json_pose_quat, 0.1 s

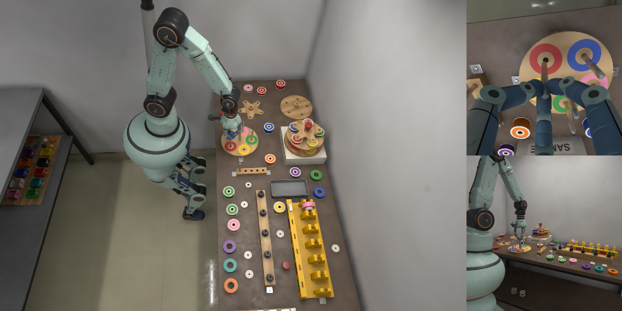R 277 -76 123, -1 0 -100, 60 80 -1, 4, tips 0 -10 145, 10 6 146, -8 4 145. Base. Camera 242 -947 1290, 3 54 -84, 100 -5 0
{"arm": {"position": [0.277, -0.076, 0.123], "rotation": [0.002, -0.313, -0.950, 0.003], "gripper": 0.004, "thumb": [0.000, -0.010, 0.145], "index": [0.010, 0.006, 0.146], "middle": [-0.008, 0.004, 0.145]}, "base": [0.000, 0.000, 0.000]}

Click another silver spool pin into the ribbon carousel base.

{"arm": {"position": [0.276, -0.075, 0.118], "gripper": 0.000, "thumb": [0.000, 0.003, 0.138], "index": [-0.007, -0.004, 0.134], "middle": [0.009, -0.006, 0.134]}}
